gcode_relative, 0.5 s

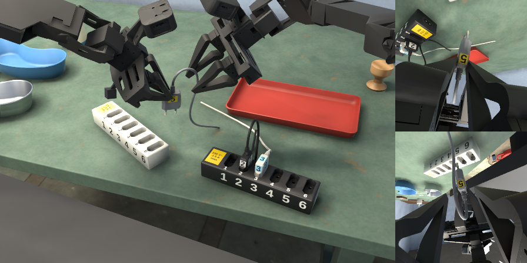R 402 -18 956, -39 67 -63, -76 -62 -19, 38. L 373 21 938, 52 -41 -75, 76 62 19, 13. Camera -147 -268 1322, 71 32 -62, 39 -92 -2

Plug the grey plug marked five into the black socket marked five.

T1 G91 G1 X-8.0 Y12.0 Z-13.1 A0.2 B-0.2 C-0.6 S38.0
T2 G91 G1 X0.2 Y-0.3 Z0.1 A0.0 B0.0 C0.0 S2.8
